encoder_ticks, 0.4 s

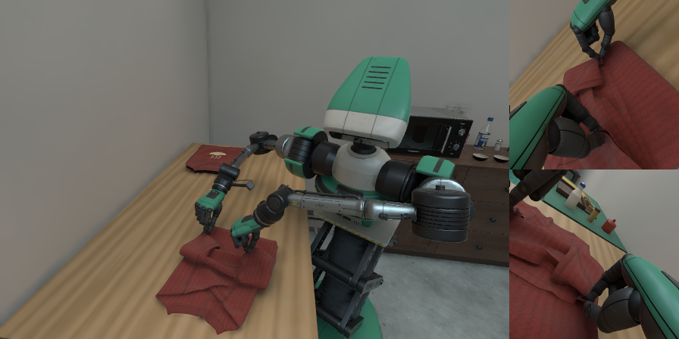R joints 129 115 -125 136 59 -34 18, 457 -330 853, 33 9 -94, 91 23 34, 0, tips 16 40 123, 17 54 124, 6 45 63, -10 43 56, -22 41 51. L joints 120 12 -105 96 98 -45 14, 458 -150 883, -3 6 -100, -35 94 7, 0, tips 14 -39 125, 17 -51 125, 6 -45 62, -10 -43 56, -22 -42 51. Torso joints 163. Base. Camera 939 264 1434, -70 -58 -42, -66 75 4
3513,3358,624,3598,2724,1662,2258,0,16,40,123,17,54,124,6,45,63,-10,43,56,-22,41,51,3419,2182,850,3137,3168,1539,2209,0,14,-39,125,17,-51,125,6,-45,62,-10,-43,56,-22,-42,51,163,0,0,2048

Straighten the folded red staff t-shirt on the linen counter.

3513,3359,625,3599,2726,1662,2256,0,16,46,121,17,49,122,6,45,63,-10,43,56,-21,41,51,3412,2091,834,3048,3203,1494,2194,0,16,-54,120,19,-38,120,6,-45,63,-11,-42,56,-21,-42,51,162,0,0,2048
